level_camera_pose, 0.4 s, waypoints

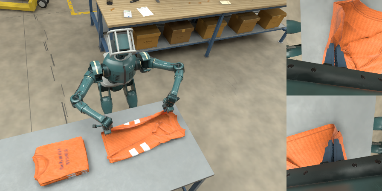R -151 1517 910, -11 95 28, -34 -30 89, 3. L 316 1482 1109, -8 98 21, 35 22 -91, 4. Base. Camera 2407, 7 76 64, 100 -9 0
R462879477489595528466470589003 L579870527492598521535522409004 B500500500

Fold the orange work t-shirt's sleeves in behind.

R465883473487594532466466588001 L582876520492597521535522409001
